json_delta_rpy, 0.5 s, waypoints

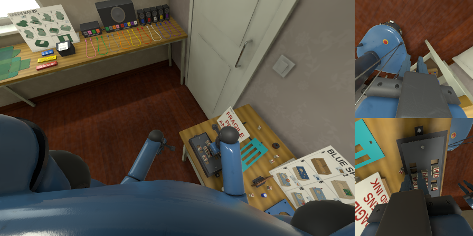R 357 -152 844, 1 0 -100, -59 81 0, 20. L 356 167 698, 0 0 -100, 93 -36 0, 20. Base. Camera 97 12 1587, 50 9 -86, 17 -98 0

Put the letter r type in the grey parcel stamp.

{"right": {"position": {"x": 17.2, "y": -22.6, "z": 29.7}, "rotation": {"roll": -2.9, "pitch": -5.2, "yaw": 36.9}, "grip": 0.27}, "left": {"position": {"x": 0.4, "y": 0.0, "z": 0.1}, "rotation": {"roll": 0.0, "pitch": 0.4, "yaw": -0.4}}, "base": {"forward": -0.5, "left": -0.2, "turn_left": 0.0}}
